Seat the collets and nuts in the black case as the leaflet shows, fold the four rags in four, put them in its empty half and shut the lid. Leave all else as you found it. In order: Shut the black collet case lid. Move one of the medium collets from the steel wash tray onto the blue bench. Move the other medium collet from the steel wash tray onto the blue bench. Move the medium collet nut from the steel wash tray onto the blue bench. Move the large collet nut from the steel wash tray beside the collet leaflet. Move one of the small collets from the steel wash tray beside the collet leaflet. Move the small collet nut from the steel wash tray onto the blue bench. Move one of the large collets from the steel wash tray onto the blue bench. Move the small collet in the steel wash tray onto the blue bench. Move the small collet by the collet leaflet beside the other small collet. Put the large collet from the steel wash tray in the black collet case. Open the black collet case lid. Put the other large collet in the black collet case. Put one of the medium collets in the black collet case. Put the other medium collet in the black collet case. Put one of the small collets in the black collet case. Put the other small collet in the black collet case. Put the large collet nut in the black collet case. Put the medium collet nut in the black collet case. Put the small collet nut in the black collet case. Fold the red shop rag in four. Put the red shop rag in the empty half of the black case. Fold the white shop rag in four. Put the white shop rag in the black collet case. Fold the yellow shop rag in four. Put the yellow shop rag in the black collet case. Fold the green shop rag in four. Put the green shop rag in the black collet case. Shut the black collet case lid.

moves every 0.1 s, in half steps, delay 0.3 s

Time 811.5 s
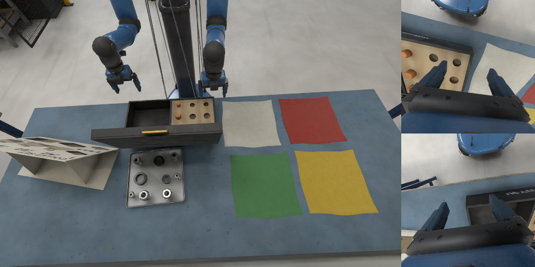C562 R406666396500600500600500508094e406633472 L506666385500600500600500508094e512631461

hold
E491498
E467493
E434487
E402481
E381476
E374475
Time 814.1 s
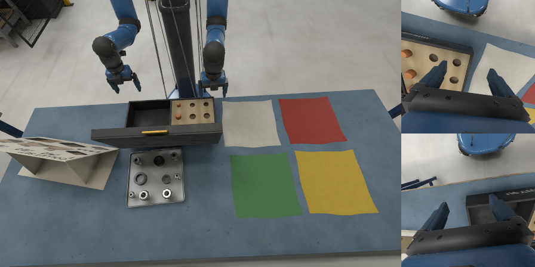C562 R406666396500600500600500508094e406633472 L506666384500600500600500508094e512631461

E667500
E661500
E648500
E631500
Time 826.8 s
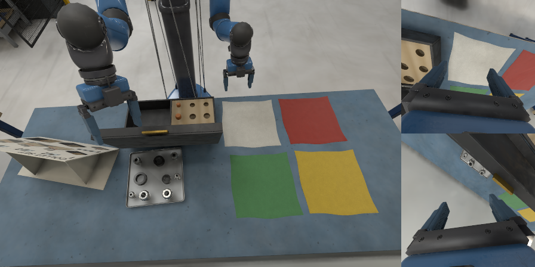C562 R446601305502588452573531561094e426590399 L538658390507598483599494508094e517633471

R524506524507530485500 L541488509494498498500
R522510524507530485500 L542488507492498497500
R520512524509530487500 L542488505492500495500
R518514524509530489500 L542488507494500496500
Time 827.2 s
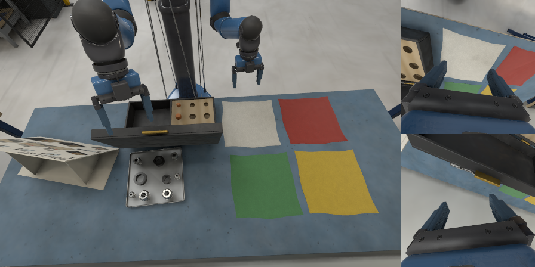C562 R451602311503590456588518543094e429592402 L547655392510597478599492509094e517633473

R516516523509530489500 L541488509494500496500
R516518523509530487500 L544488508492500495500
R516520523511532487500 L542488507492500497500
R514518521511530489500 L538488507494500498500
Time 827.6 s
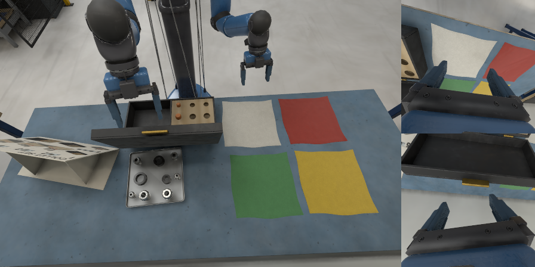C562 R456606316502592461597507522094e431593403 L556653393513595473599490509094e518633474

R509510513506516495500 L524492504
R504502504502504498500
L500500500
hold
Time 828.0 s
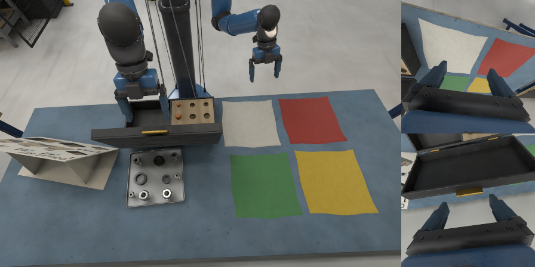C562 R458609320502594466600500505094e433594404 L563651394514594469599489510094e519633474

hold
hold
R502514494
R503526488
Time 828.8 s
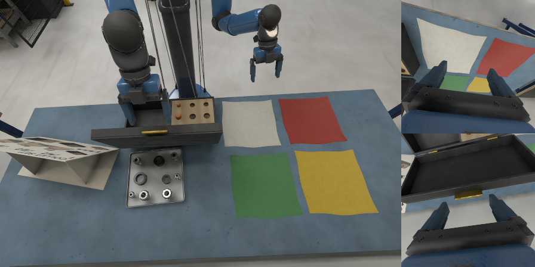C562 R459613318502594466600500505094e432594404 L563651394514594469599489510094e519633474

R503530490500500502500
R503528490
R500518494
hold
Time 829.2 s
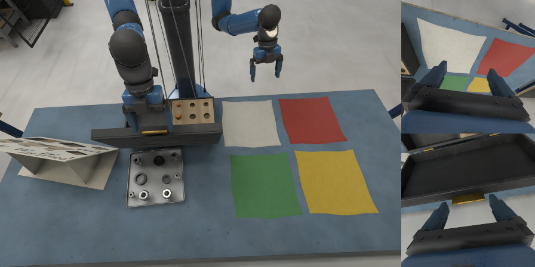C562 R459620315502594466600500505094e432595405 L563651394514594469599489510094e519633474

hold
R500498500
R500498500500500500495
hold
hold
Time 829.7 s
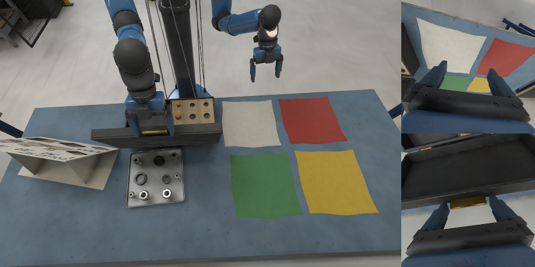C562 R459623314501594466600500505094e432595405 L563651394514594469599489510094e519633474

R500500500500500500495
R500500500500500500495
R500500502500500500495
R500498502500500500495
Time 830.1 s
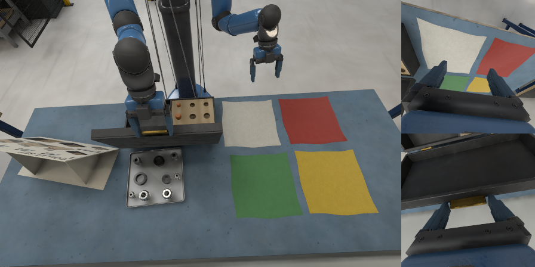C562 R459623314501594466600500505087e432595405 L563651394514594469599489510094e519633474

R500498500500500500495
R500498500500500500495
hold
hold
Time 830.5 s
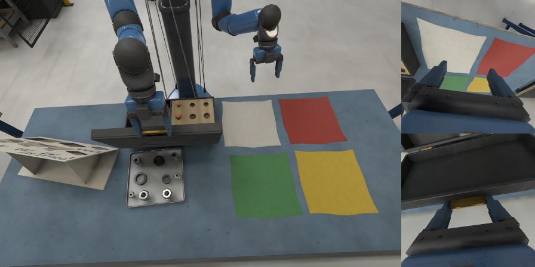C562 R459623314501594466600500505080e432595405 L563651394514594469599489510094e519633474

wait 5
R500492520494500500500
R501484538490500499500
R500484548490500499500
R500486548490500499500 L500498504498500500500
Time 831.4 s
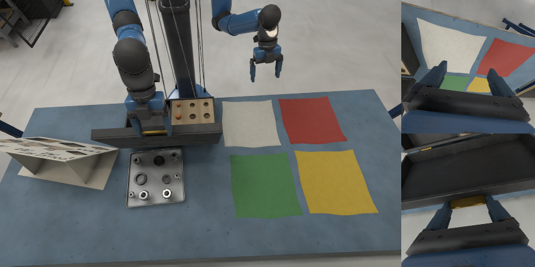C562 R459622315502593464600500504080e432597406 L563651394514594469599489510094e519633474

R498488548492500499500
R498490548492500499500
R498492546490500499500
R498494546490500499500
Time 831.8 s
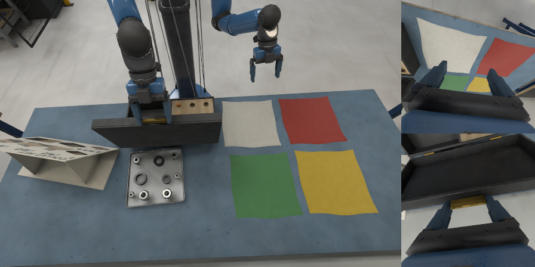C562 R459619325502590456600500504080e431607415 L563651395514594469599489510094e519633474

R498496548492500499500
R498498548492500499500
R498500548492500501500
R498502548492500499500
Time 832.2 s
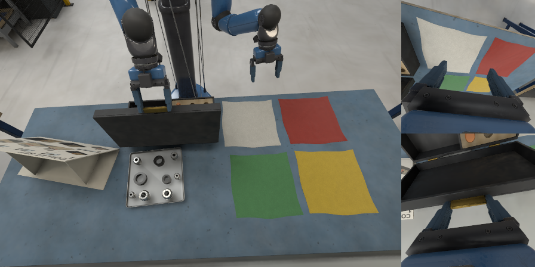C562 R458619335502586449600500504080e430615425 L563651394514594469599489510094e519633474

R498506546492498499500
R498508546492500499500
R498510546492500499500
R498512544492498499500
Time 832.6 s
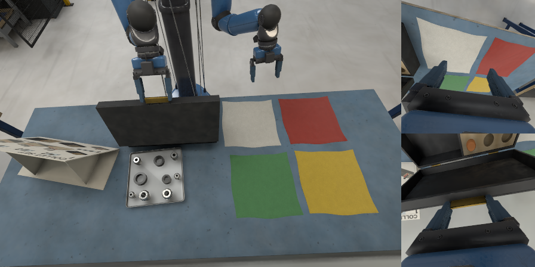C562 R458619346502582443600500504080e427621435 L563651394514594469599489510094e519633474

R498514544494500500500
R498516544496500500500
R498518544496498500500
R499520542496500500500
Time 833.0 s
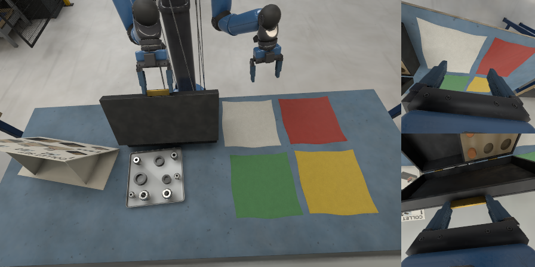C562 R457622356503578438600500504080e424627445 L563651394514594469599489510094e519633474

R497522540496500500500
R497524540
R497526540498500500500
R497528538496500500500
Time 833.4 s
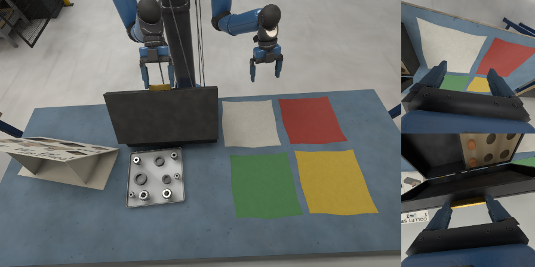C562 R457627365503576435600500504080e419631456 L563651394514594469599489510094e519633474

R497530536 L500498500
R497532536
R497534534
R497536532
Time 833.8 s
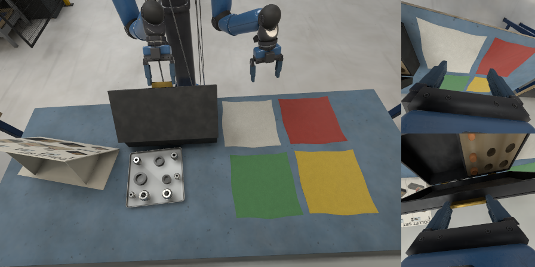C562 R457633373503574433600500504080e413633466 L563651394514594469599489510094e519633474

R498536530
R498538530
R498540528
R498540526
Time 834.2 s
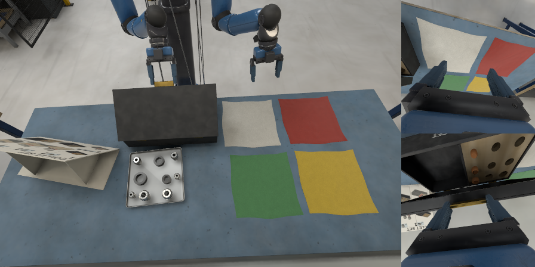C562 R456641381503574433600500504080e407633474 L563651395514594469599489510094e519633474

R498540524
R498542522502500500500
R498544520
R497544518504500500500
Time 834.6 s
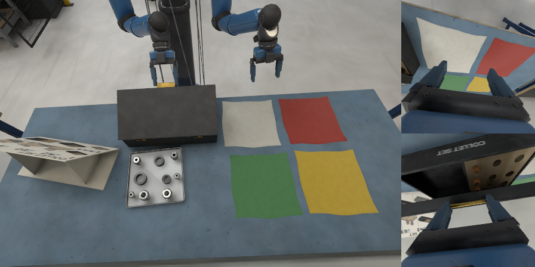C562 R456650387503574433600500504080e401633480 L563651395514594469599489510094e519633474

R497544516
R497542514
R497524508502500500500
R498508504
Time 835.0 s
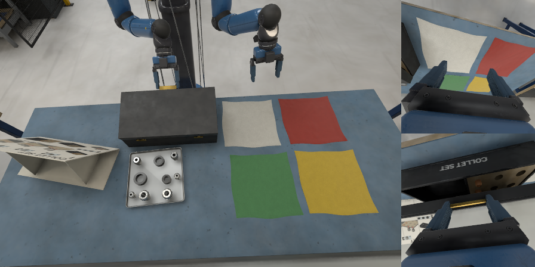C562 R456660391503575434600500504080e397633483 L563651395514594469599489510094e519633474

hold
hold
R498506502502498500500
R498512504
